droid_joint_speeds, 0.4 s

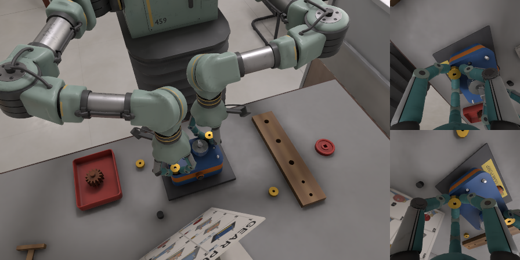R joints 93 31 -100 104 -119 97 112, 484 -124 92, 0 0 -100, -37 93 0, 21, tips 0 -19 145, 16 9 145, -15 9 145. L joints 89 14 -95 108 -125 104 65, 417 -5 92, 0 0 -100, 100 6 0, 21, tips 0 18 145, 16 -9 145, -17 -8 145. Torso joints 316. Base. Camera 864 -162 763, -57 15 -80, 31 95 -5

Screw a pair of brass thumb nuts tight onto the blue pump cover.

[0.10, -0.01, -0.12, 0.00, 0.11, -0.12, -0.37, 0.84, 0.000, -0.018, 0.007, 0.023, 0.015, 0.010, -0.021, 0.015, 0.010, -0.04, 0.00, 0.06, 0.00, -0.06, 0.08, 0.38, 0.83, 0.000, 0.021, 0.009, 0.025, -0.013, 0.010, -0.026, -0.013, 0.011, -0.006, 0.000, 0.000, 0.000]
